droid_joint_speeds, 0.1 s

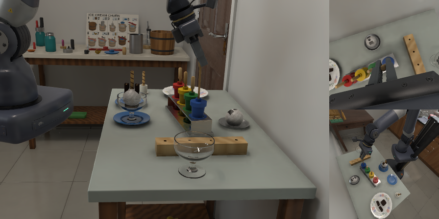R joints -21 28 89 1 35 -1, 558 191 221, 43 17 -89, 36 -93 0, 11. Torso joints 514. Camera 702 -731 395, -25 91 -33, 96 27 4

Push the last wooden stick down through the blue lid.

[0.01, 0.28, 0.15, 0.02, -0.43, -0.02, 0.93, 0.000]
